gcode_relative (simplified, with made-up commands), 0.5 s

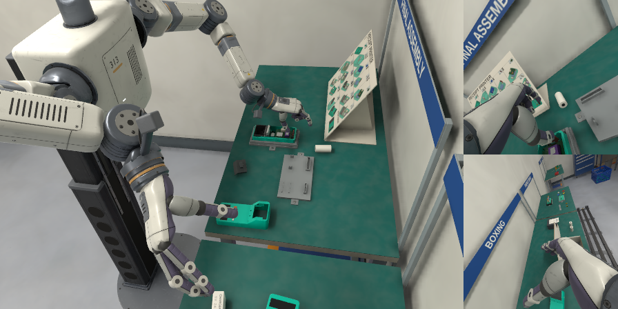R 491 -461 503, 83 4 -56, -11 -97 -23, 96, tips 15 -12 123, 21 106 124, 4 106 125, -13 107 122, -28 104 102. L 542 342 96, 34 9 -94, -93 -8 -35, 46, tips 15 -5 124, 15 -88 125, 7 -44 74, -10 -40 66, -22 -40 59. Camera 618 -739 961, -23 70 -68, 97 22 -9

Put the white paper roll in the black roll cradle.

T1 G91 G1 X0.1 Y0.0 Z0.0
T2 G91 G1 X75.6 Y-16.5 Z-17.7 A6.3 B9.8 C3.2 S46.4
